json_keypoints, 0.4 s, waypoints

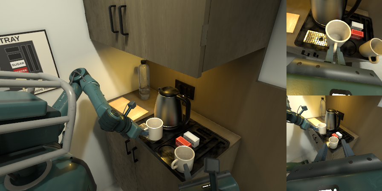R 394 -202 239, 55 77 -33, 83 -46 30, 46. L 431 121 106, 73 7 -68, 9 -100 -2, 8. Base. Camera 125 -399 629, 45 75 -49, 84 -53 -5
{"right": {"points": [328.4, -294.4, 278.7, 366.5, -187.0, 228.8, 421.5, -217.5, 248.7]}, "left": {"points": [344.0, 111.7, 188.5, 432.4, 106.4, 106.2, 429.9, 134.8, 106.6]}, "base": [0.0, 0.0, 0.000]}

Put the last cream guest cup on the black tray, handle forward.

{"right": {"points": [328.3, -294.2, 279.0, 366.4, -186.7, 229.1, 421.4, -217.1, 249.0]}, "left": {"points": [339.2, 92.2, 177.8, 427.8, 89.2, 96.4, 426.3, 109.6, 96.5]}, "base": [-0.3, 0.3, 0.000]}
